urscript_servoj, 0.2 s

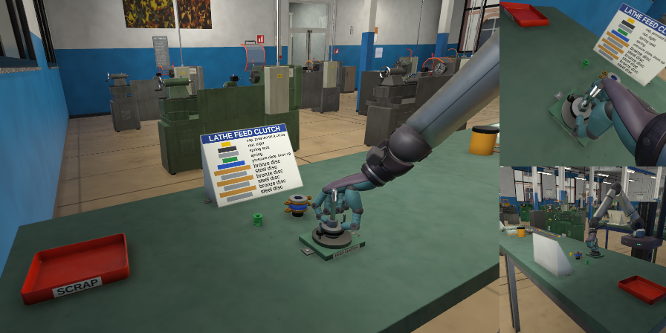R joints 55 35 32 112 45 28 -79, 492 -86 42, -8 30 -95, 96 26 0, 19, tips 17 21 107, 18 65 109, 6 45 62, -10 43 56, -22 42 51. Torso joints 680. Base. Camera 73 385 395, 80 -50 -32, -54 -84 -3
servoj([0.9642, 0.6195, 0.5585, 1.9539, 0.7896, 0.4855, -1.3792])
rq_move(206)
set_thumb([0.017, 0.021, 0.107])
set_index([0.018, 0.065, 0.109])
set_middle([0.006, 0.045, 0.062])
set_ring([-0.010, 0.043, 0.056])
set_little([-0.022, 0.042, 0.051])
set_torso([0.680])
set_base([0.000, 0.000, 0.0000])

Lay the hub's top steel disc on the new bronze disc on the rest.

servoj([0.9628, 0.6202, 0.5594, 1.9525, 0.7903, 0.4850, -1.3788])
rq_move(189)
set_thumb([0.016, 0.017, 0.107])
set_index([0.018, 0.071, 0.109])
set_middle([0.006, 0.045, 0.063])
set_little([-0.021, 0.041, 0.052])
set_base([0.000, 0.000, 0.0001])
